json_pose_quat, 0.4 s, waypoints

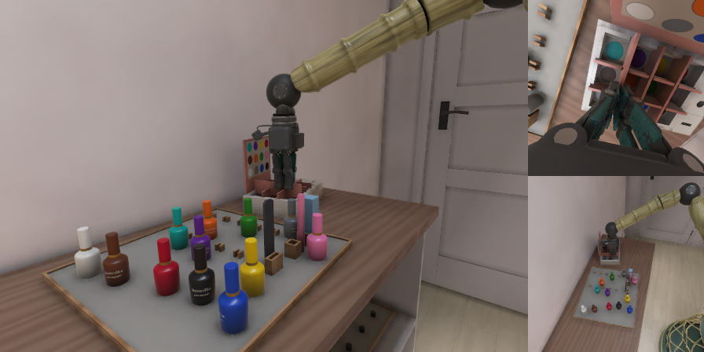R 716 -572 80, 1 -1 -100, -1 -100 1, 3. Camera 433 110 256, 44 -87 -21, -90 -44 -3
{"arm": {"position": [0.716, -0.572, 0.080], "rotation": [0.004, 1.000, -0.003, 0.003], "gripper": 0.003}}

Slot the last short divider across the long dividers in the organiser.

{"arm": {"position": [0.716, -0.572, 0.066], "rotation": [0.004, 1.000, -0.003, 0.000], "gripper": 0.000}}
